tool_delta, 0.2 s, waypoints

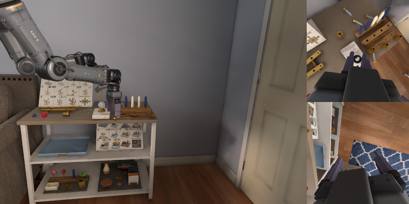R -214 346 1112, 0 100 0, 59 0 -81, 94. L -365 240 1453, 31 85 43, 81 0 -58, 25. Base. Camera 1225, 1 24 97, 100 -5 0

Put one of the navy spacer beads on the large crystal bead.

R500500500 L496499509500500500489 B500500500
